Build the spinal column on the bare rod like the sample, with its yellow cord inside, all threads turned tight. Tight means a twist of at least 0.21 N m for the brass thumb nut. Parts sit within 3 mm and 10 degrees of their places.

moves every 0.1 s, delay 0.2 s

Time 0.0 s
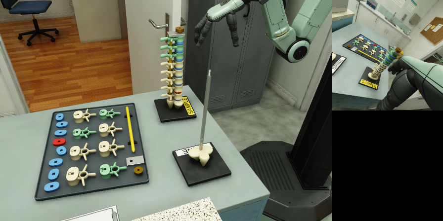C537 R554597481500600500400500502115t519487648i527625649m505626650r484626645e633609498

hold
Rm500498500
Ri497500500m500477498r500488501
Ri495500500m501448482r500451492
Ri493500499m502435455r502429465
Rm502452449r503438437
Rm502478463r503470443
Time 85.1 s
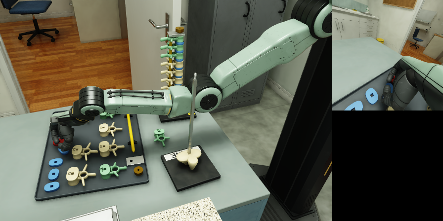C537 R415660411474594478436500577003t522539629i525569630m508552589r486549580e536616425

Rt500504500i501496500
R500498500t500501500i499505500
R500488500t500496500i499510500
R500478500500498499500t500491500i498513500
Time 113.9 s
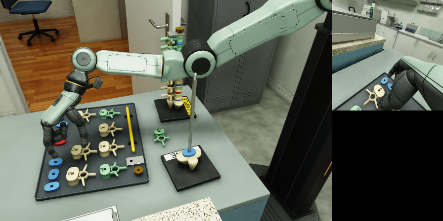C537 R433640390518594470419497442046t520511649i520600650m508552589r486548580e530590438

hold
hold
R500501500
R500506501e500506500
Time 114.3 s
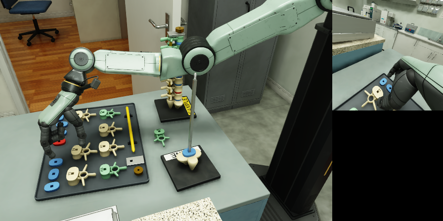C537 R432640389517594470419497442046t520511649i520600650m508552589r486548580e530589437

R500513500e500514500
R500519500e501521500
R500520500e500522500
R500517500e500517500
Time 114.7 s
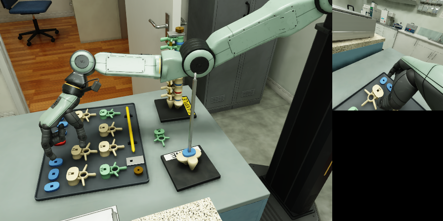C537 R432643390517594470419497442046t520511649i520600650m508552589r486548580e530592437

R500509500e500509500
hold
hold
hold
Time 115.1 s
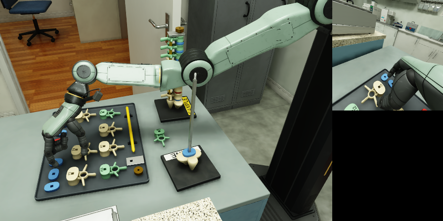C537 R432650389517594470419497442046t520511649i520600650m508552589r486548580e530600437

hold
R504506495
R508512490
R508517489500501500500
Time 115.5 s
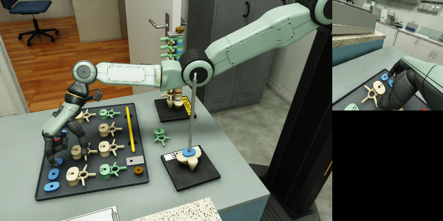C537 R433651389517594470419497442046t520511649i520600650m508552589r486548580e530601437

R506520492
R504521496
R501518499
R500514500
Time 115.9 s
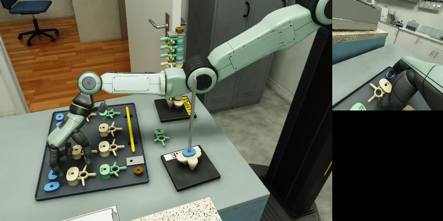C537 R436660385517594470418497443046t520511649i520600650m508552589r486548580e533605435

R500509500
R500504500
hold
hold
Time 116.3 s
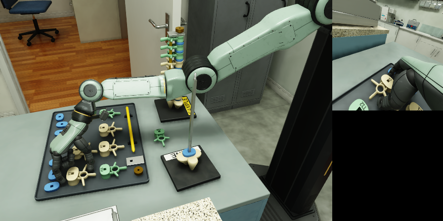C537 R436664385517594470418497443046t520511649i520600650m508552589r486548580e533604435

Rt500502500i500498500
Rt500505500i500495500
Ri500495500
Rt500505500i500495500
Rt500504500i500495500
Rt500504500i500495500
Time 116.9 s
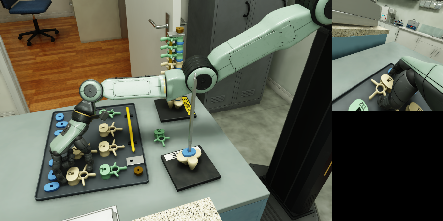C537 R436664385517594470418497443039t520516649i520595650m508552589r486548580e533604435

Rt500499500i500499500
Rt500505500i501495500r500500499
Rt500511499i501490499m500500497r500500496
Rt501516498i502485498m500500496
R500499500r500500496
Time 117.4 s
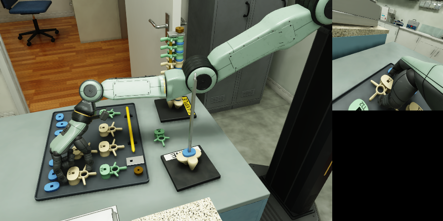C537 R436664385517594470418497443037t520517649i520593650m508552589r486548580e533604435

R500492500t501517498i502484498m500500496r500500497
R500484500m500500496r500500497
R500479500t501516498r500500497
R500480500i501484497m500500496r500501497
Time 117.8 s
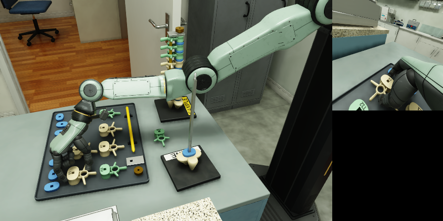C537 R435662385517594470418496443034t520519649i520592650m508552584r486548575e533605435

R500488500
Rm500500496r500501497
hold
Rm500501497r500501497
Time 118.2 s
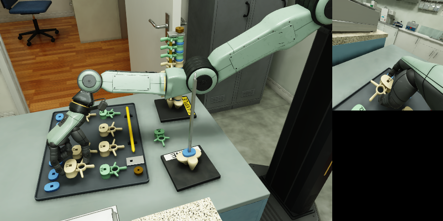C537 R435655385517594470418497443034t520519649i519592650m508552579r486549571e533605435

hold
R500497500
R500494500m500501499r500502499e500494500
R500490500e500488500
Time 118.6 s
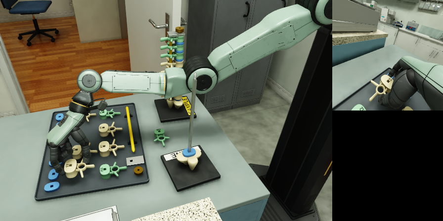C537 R435655385517594470418497443034t520519649i519592650m508553576r486550568e533605435

R501486500e500485500
R501482500e500483500
R500479500e500481500
R500476500e500480500
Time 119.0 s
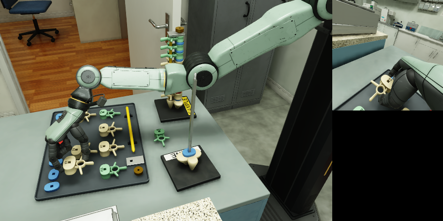C537 R436650385517594470418497443035t520519649i519592650m508554575r486552567e533599435

R500476500e500480500
R500479500e500480500
R500479500e500480500
R500480500e500480500
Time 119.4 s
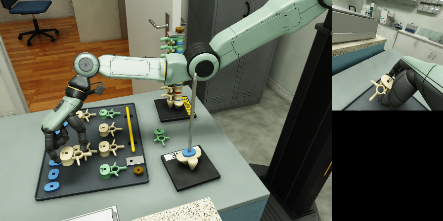C537 R435641385517594470418497443035t520519649i519592650m508554575r486552567e533592435

R500481500e500480500
R500480500e500480500
R500480500e500481500
R500481500e500481500
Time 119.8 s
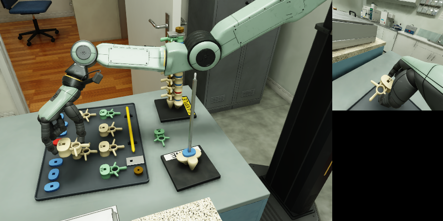C537 R435632385517594470418497443035t520519649i519592650m508554575r486552567e533583435

R500482500e500481500
R500482500e500481500
R500480500e500481500
R501479500e500481500
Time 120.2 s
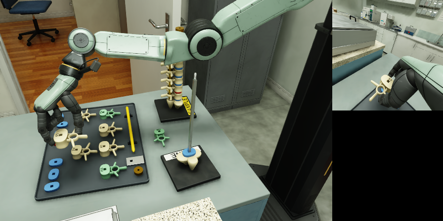C537 R435622385517594470418497443035t520519649i519592650m508554575r486552567e533572435

R501480500e500480500
R500480500e500479500
R500481500e500480500
R500479500e500480500
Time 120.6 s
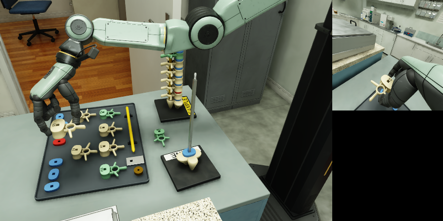C537 R436614385517594470418497443035t520519649i519592650m508554575r486552567e533566435

R500479500e500480500
R500480500e500480500
R500481500e500480500
R500481500e500481500
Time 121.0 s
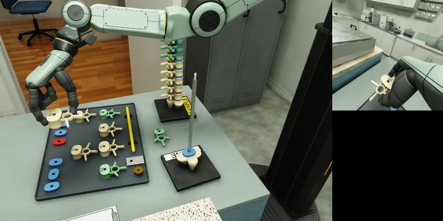C537 R435605385517594470418497443035t520519649i519592650m508554575r486552567e533556435

R500481500e500481500
R500480500e500481500
R500481500e500481500
R501482500e500481500
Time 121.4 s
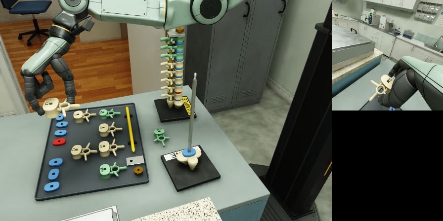C537 R435597385517594470418497443035t520519649i519592650m508554575r486552567e533548435

R501479500e500480500
R500478500e500479500
R500482500e500479500
R500486500e500480500
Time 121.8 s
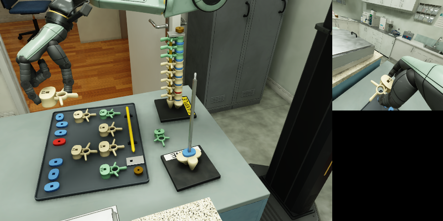C537 R435587385517594470418497443035t520519649i519592650m508554575r486552567e533537435

R500489500e500485500
R500493500e500493500
Re500498500
hold
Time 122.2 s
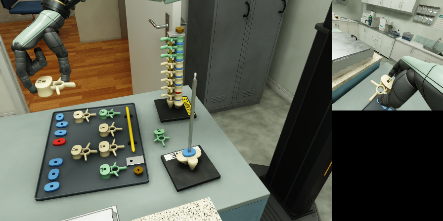C537 R435581385517594470418497443035t520519649i519592650m508554575r486552567e533530435

hold
R501499501
R507499502500504500500
R515499503500508500500
R520499504500509500500
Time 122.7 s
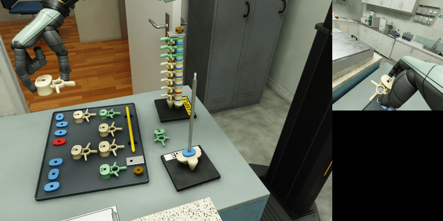C537 R436581385517594470418497443035t520519649i519592650m508554575r486552567e533530435

R522498505500510500500
R523498505500511500500
R526498506500512499500
R529498507500514499500
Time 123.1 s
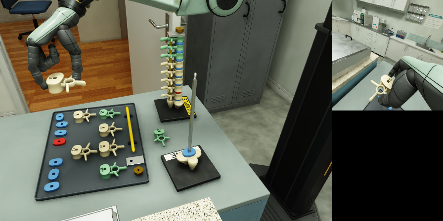C537 R443580387512594468411496455035t520519649i519592650m508554575r486552567e545545436

R532497507500515500500
R536496507500515499500
R539494508500516499500
R542493508500517499500
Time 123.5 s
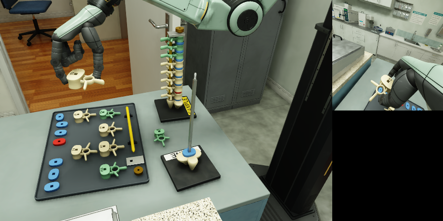C537 R456579390505594466403496475035t520519649i519591650m508554575r486552567e560559436

R544492509500517499500
R545490509500517499500
R547489509500517499500
R548490510501517499500
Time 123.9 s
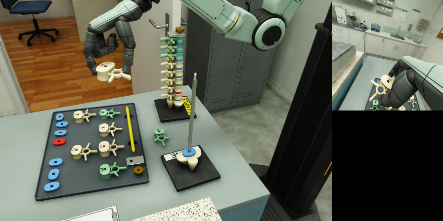C537 R476575395494594465400496505035t520519649i519591650m508554575r486552567e583571437

R549491510501517499500
R549492510501517499500
R549494510501517499500
R550498510501517498500
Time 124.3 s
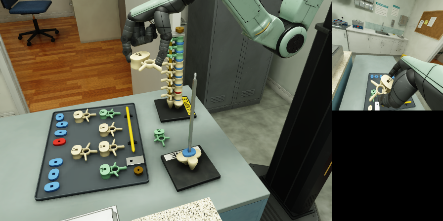C537 R498571399485593468405495532035t520519649i519591650m508554575r486552567e599576438

R549502510500517498500
R545506510500516499500
R538509509501513499500
R527509506501510498500
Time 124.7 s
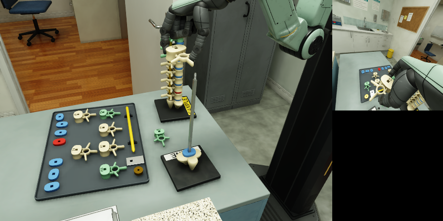C537 R517570404478593472415496553035t520519649i519591650m508554575r486552567e610578442

R516507503501506498500
hold
R500502499500500499500
R500501499500500499500
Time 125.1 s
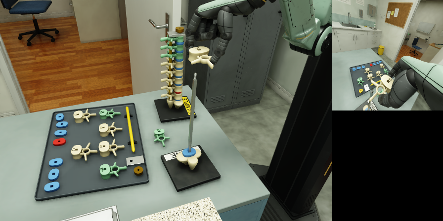C537 R530573407474594476425496566035t520519649i519591650m508554575r486552567e619578447

R500500500
hold
R499500497
R497501490
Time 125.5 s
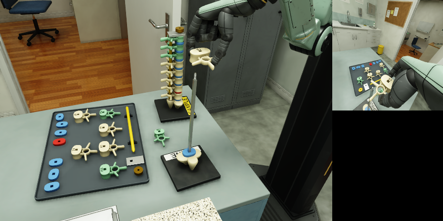C537 R530573407475594476425497566035t520519649i519591650m508554575r486552567e618578447

R496502484500501500500
R495503480
R495502480
R495501485
